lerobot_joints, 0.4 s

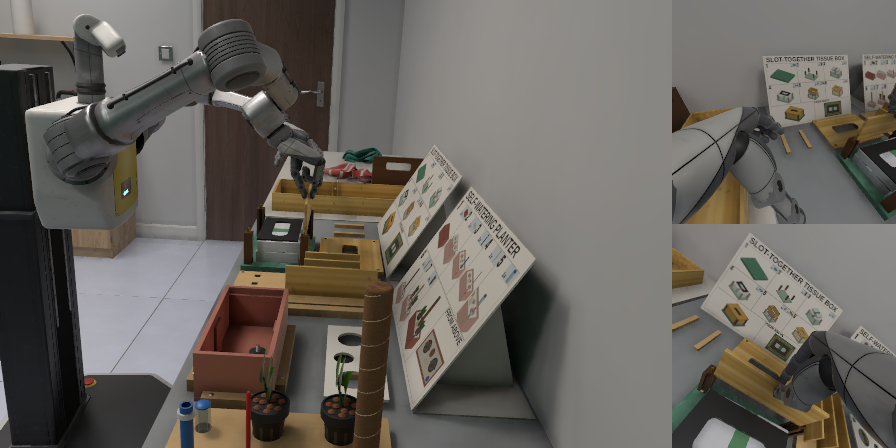R joints 117 46 -97 110 -106 73 -81, 574 -32 173, 7 -1 -100, 99 -13 7, 0, tips 17 42 134, 18 57 135, 7 49 68, -11 47 60. L joints 52 98 -57 109 -55 35 -166, 554 301 176, -6 -58 -81, -99 12 -1, 104, tips 8 13 132, 25 -114 134, 7 -114 134, -11 -116 130. Torso joints 572. Base. Camera 492 -1413 539, 11 95 -30, 99 -9 5
{"right_j1.pos": 116.8, "right_j2.pos": 46.2, "right_j3.pos": -96.9, "right_j4.pos": 109.7, "right_j5.pos": -105.7, "right_j6.pos": 73.2, "right_j7.pos": -80.7, "right_grip.pos": 0, "right_thumb_x.pos": 17.1, "right_thumb_y.pos": 41.6, "right_thumb_z.pos": 133.6, "right_index_x.pos": 17.9, "right_index_y.pos": 57.1, "right_index_z.pos": 135.1, "right_middle_x.pos": 6.6, "right_middle_y.pos": 48.7, "right_middle_z.pos": 67.6, "right_ring_x.pos": -10.7, "right_ring_y.pos": 46.7, "right_ring_z.pos": 60.5, "left_j1.pos": 52.2, "left_j2.pos": 97.9, "left_j3.pos": -57.3, "left_j4.pos": 108.7, "left_j5.pos": -55.0, "left_j6.pos": 34.6, "left_j7.pos": -165.5, "left_grip.pos": 100, "left_thumb_x.pos": 8.5, "left_thumb_y.pos": 12.8, "left_thumb_z.pos": 131.5, "left_index_x.pos": 25.2, "left_index_y.pos": -114.1, "left_index_z.pos": 133.6, "left_middle_x.pos": 6.6, "left_middle_y.pos": -114.5, "left_middle_z.pos": 134.2, "left_ring_x.pos": -10.9, "left_ring_y.pos": -115.6, "left_ring_z.pos": 130.4, "t1.pos": 572.1, "forward.pos": 0.0, "left.pos": 0.0, "turn_left.pos": 0.0}

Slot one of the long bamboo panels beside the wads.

{"right_j1.pos": 116.4, "right_j2.pos": 46.1, "right_j3.pos": -97.0, "right_j4.pos": 109.9, "right_j5.pos": -106.2, "right_j6.pos": 73.1, "right_j7.pos": -80.1, "right_grip.pos": 1, "right_thumb_x.pos": 18.1, "right_thumb_y.pos": 69.6, "right_thumb_z.pos": 120.6, "right_index_x.pos": 23.7, "right_index_y.pos": 28.3, "right_index_z.pos": 119.3, "right_middle_x.pos": 6.6, "right_middle_y.pos": 48.4, "right_middle_z.pos": 67.8, "right_ring_x.pos": -10.7, "right_ring_y.pos": 45.9, "right_ring_z.pos": 60.8, "left_j1.pos": 52.2, "left_j2.pos": 97.9, "left_j3.pos": -57.3, "left_j4.pos": 108.7, "left_j5.pos": -55.0, "left_j6.pos": 34.6, "left_j7.pos": -165.6, "left_grip.pos": 100, "left_thumb_x.pos": 8.7, "left_thumb_y.pos": 12.7, "left_thumb_z.pos": 131.6, "left_index_x.pos": 25.1, "left_index_y.pos": -114.1, "left_index_z.pos": 133.6, "left_middle_x.pos": 6.6, "left_middle_y.pos": -114.6, "left_middle_z.pos": 134.2, "left_ring_x.pos": -10.9, "left_ring_y.pos": -115.8, "left_ring_z.pos": 130.3, "t1.pos": 572.1, "forward.pos": 0.0, "left.pos": 0.0, "turn_left.pos": 0.0}
